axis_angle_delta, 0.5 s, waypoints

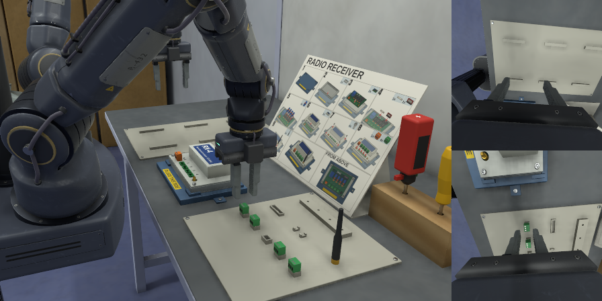R 399 -185 59, 0 0 -100, 100 0 0, 26. L 393 326 166, 0 0 -100, 100 -1 0, 72. Base. Camera 82 -869 443, 35 86 -37, 93 -37 0

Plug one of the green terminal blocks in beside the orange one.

right position: -0.1 0.2 -3.3; rotation: -0.86 -0.50 -0.06 0.2
left position: 0.0 0.0 0.0
base: 0.0 0.0 0.0
